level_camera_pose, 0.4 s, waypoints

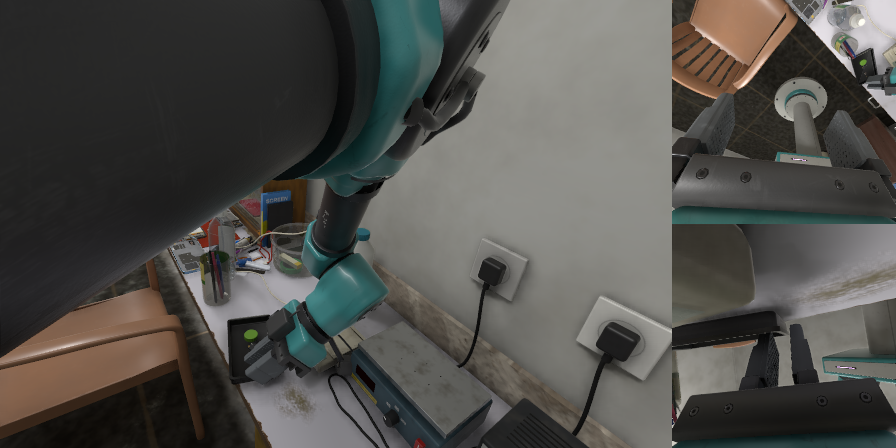R -75 431 373, -71 67 -22, 30 0 -95, 16. L -381 19 625, 0 100 0, 91 0 -42, 94. Camera 461, 4 43 90, 99 -10 0
R481608343429567478530500405016 L405505406500600500591500458094

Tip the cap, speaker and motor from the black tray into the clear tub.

R480608343429567479528500404000
